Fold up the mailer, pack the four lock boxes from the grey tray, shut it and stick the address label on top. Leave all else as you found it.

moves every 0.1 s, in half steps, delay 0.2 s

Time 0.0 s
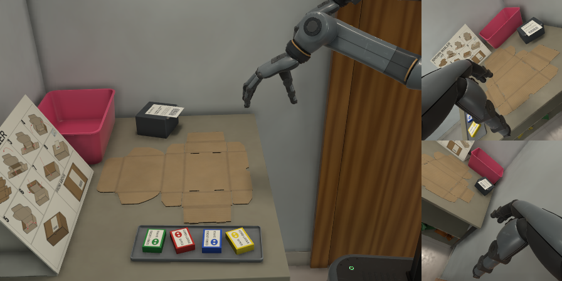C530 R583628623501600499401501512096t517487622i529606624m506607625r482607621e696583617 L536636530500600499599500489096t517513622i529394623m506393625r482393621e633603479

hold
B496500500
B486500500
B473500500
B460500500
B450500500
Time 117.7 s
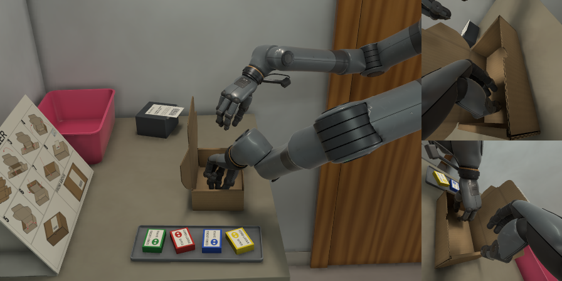C530 R510662550468594488439470427037t517520624i526573625m506574624r487540567e623636599 L500694513471595492538504408019t517471624i525435625m506436625r487460567e555602425

R504474494489532497500
R506474494489532499500
R505476496489532499500
R504474494489532497500
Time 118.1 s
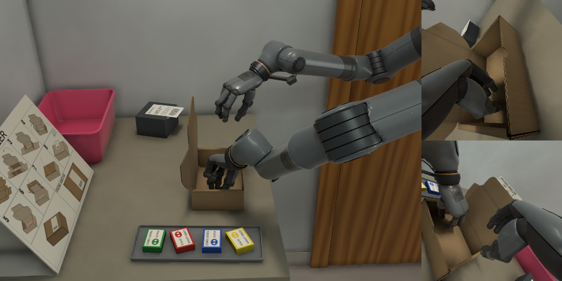C530 R512656549466593489421465450037t517520624i526573625m506574624r487540567e627642596 L500694513471595492538504408019t517471624i525435625m506436625r487460567e555602425

R504474494489534497500
R503480497491528499500
R501490497496516499500
hold
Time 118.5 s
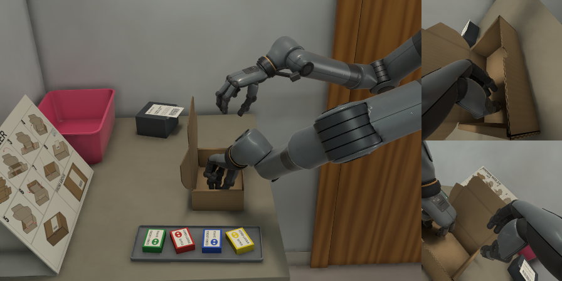C530 R512651548465593489412463471037t517520624i526573625m506574624r487540567e628647591 L500694513471595492538504408019t517471624i525435625m506436625r487460567e555602425

hold
hold
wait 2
R504498499 L502498499
R506496500
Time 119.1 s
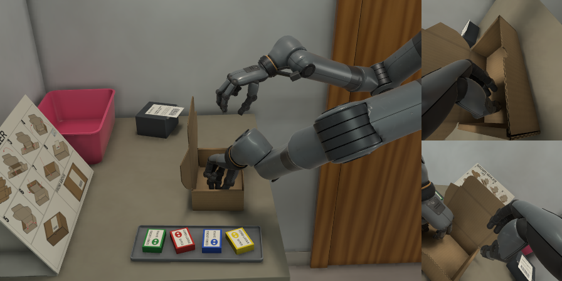C530 R512650548464593490410463475037t517520624i526573625m506574624r487540567e628648588 L500694513471595492538504408019t517471624i525435625m506436625r487460567e555602425

hold
hold
hold
R503500501 L503500501 B501500501
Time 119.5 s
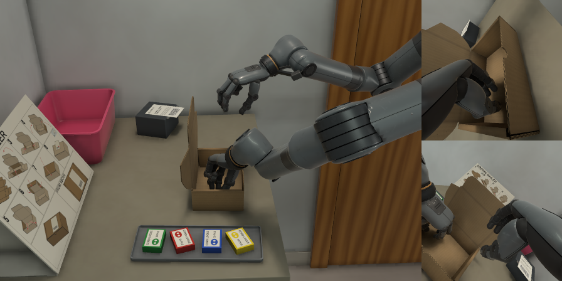C530 R513650548464593490410463475037t517520624i526573625m506574624r487540567e629648589 L500693513471595492538504408019t517471624i525435625m506436625r487460567e555602425

R508500504 L508500504500502500500 B503500504
R514500506500502500500 L513500506 B505500508
R519500507 L517500507500502500500 B508500513
R526500508500502500500 L521500508500504500500 B511500517
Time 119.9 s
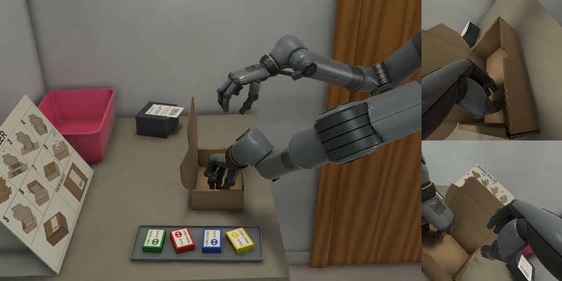C530 R513650548464593490411463475037t517520624i526573625m506574624r487540567e629648589 L501693512471595492538504408019t517471624i525435625m506436625r487460567e555602424

R531502511500504500500 L525502513 B513500519
R533500517500506500500 L528502521500504500500 B514500520
R535500522500506500500 L529500526500506500500 B514500519
R534500527500506500500 L526498529500506500500 B512500517
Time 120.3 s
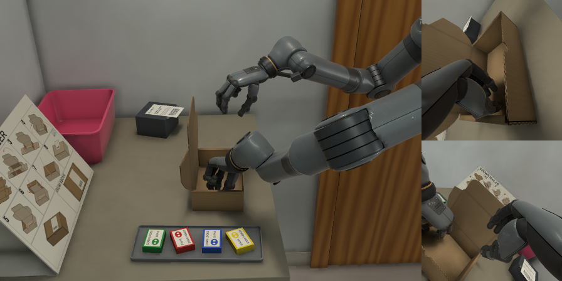C530 R512650544464593489411463473037t517520624i526573625m506574624r487540567e624651590 L500694508471595491541504409019t517471624i525435625m506436625r487460567e554603419

R529500526500506500500 L522498531500508500500 B509500513
R523500526500506500500 L516498529500506500500 B507500509
R516500522 L510500524500504500500 B504500505
R510500518500504500500 L504500520500504500500
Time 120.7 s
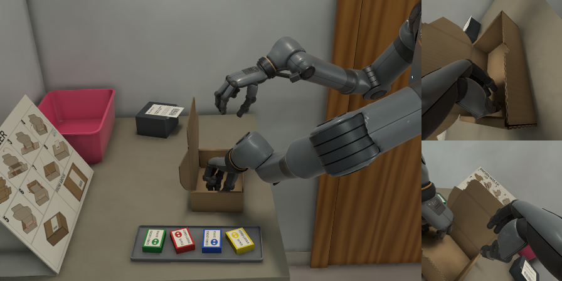C530 R511650544464593489411462473037t517520624i526573625m506574624r487540567e623652592 L500693509471595491540504409019t517471624i525435625m506436625r487460567e553604418

R507498515 L502500514500504500500e494494513
R506498511500502500500 L504498511
R504500507 L501498508
hold
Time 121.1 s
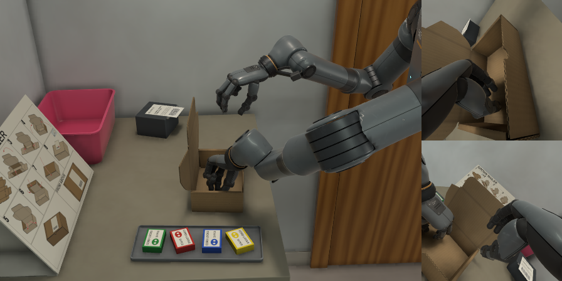C530 R513650547464593489411462474037t517520624i526573625m506574624r487540567e625652593 L500693512471595492538504408019t517471624i525435625m506436625r487460567e551604421

hold
hold
R497496499498502501500 L500502500
R480474490491506505500 L502514499499500498500
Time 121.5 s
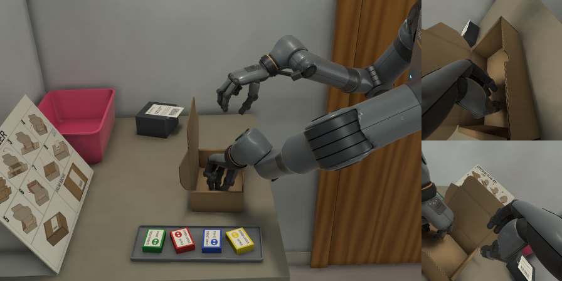C530 R513650548464593489411462475037t517520624i526573625m506574624r487540567e625652594 L500693513471595492538504408019t517471624i525435625m506436625r487460567e550604422

R462452481483512512500 L502526499
R452444476479514513500 L501530497499500498500
R452442474479516513500 L501528497
R450444476479516513500 L503528495
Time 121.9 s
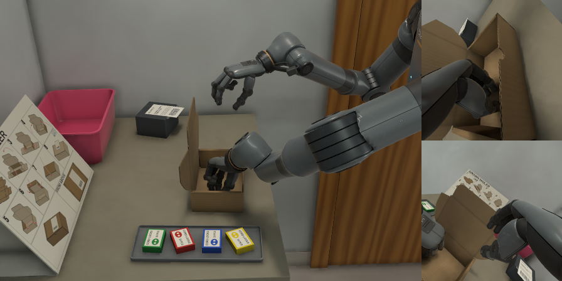C530 R506641544457589482412455486037t517520624i526573625m506574624r487540567e619653588 L500696513471595492538504408018t517471624i525437624m506436625r487460567e551606423

R445454480479514513500 Li500497501
R431472489486510509500 Lt500499500
R425486497 Lt500499499i500496501
R450496501
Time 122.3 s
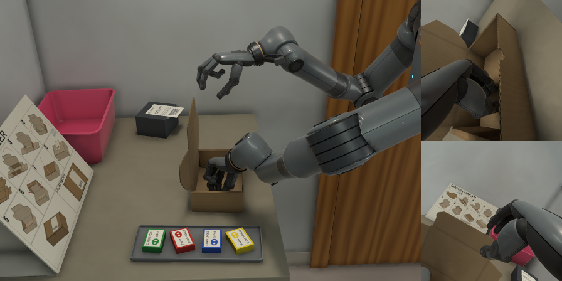C530 R496631540448582476415447500037t517520624i526573625m506574624r487540567e612654580 L500696513471595492538504408018t516472624i525438624m506436625r487460567e551607423

R480500502
R495502504 Lt501498500i500495502
Li500494502
hold
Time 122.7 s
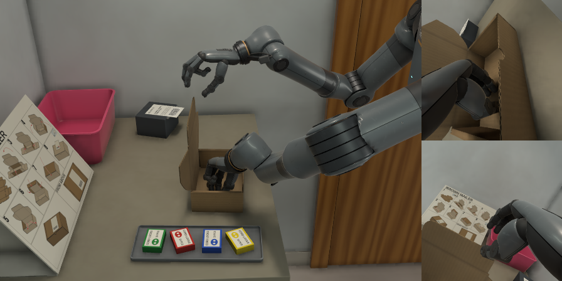C530 R488630540447581476416446502037t517520624i526573625m506574624r487540567e605651578 L500696513471595493538504408018t516472623i525438624m506436625r487460567e551607423

Li501493502
R494506502
R490506503
R490506501 Lt502499500i501492502
hold
